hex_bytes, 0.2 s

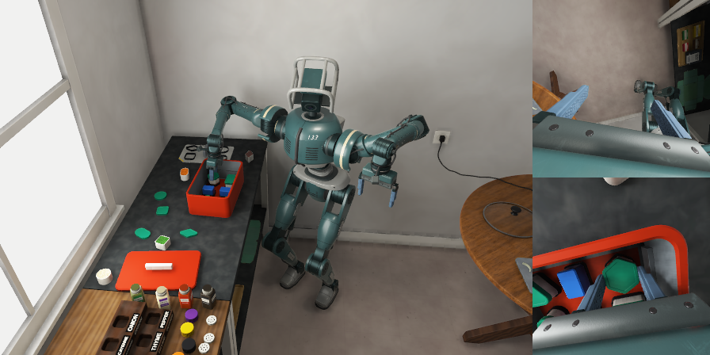R -301 1288 1834, -12 99 3, 19 -1 98, 56. L 374 983 1239, 0 100 0, -80 0 60, 110. Base. Camera 1351, -1 58 81, 100 2 0

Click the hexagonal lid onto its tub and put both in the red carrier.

7F77FE879800800800946800800800800800800000800800800
